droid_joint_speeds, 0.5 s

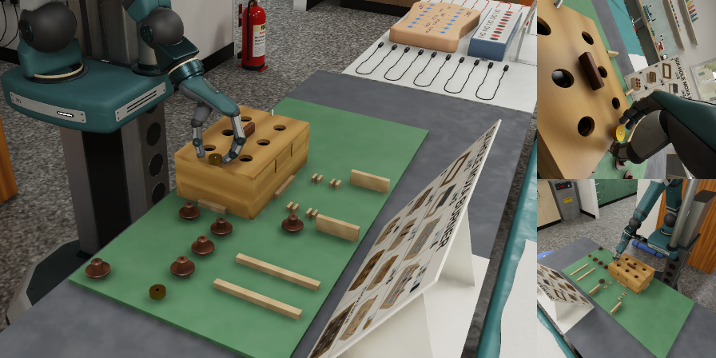R joints -77 12 128 -2 -31, 175 478 125, 34 7 -94, -20 98 0, 35, tips 15 22 124, 24 72 125, 6 72 126. Torso joints 529. Base. Camera 990 968 664, -77 -36 -53, -44 90 3

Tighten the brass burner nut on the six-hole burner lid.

[0.00, 0.02, 0.01, -0.03, 0.00, 0.78, 0.000, 0.022, 0.000, 0.001, -0.023, 0.000, 0.000, -0.025, 0.000, 0.000, 0.000, 0.000, 0.000]
